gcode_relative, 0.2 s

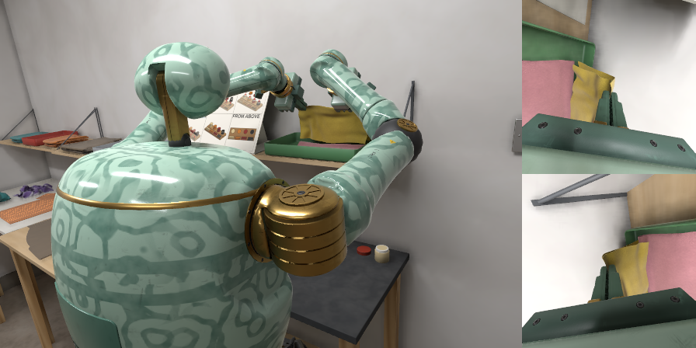R 675 -57 492, 84 -1 -54, -54 1 -84, 2. L 675 133 492, 84 1 -54, 54 0 84, 2. Base. Camera -308 -470 613, 74 61 -28, 61 -79 -9

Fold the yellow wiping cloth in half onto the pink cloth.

T1 G91 G1 X11.8 Y0.2 Z1.6 A0.0 B-2.4 C0.0 S0.0
T2 G91 G1 X11.1 Y0.3 Z1.6 A0.2 B-2.8 C0.0 S0.0
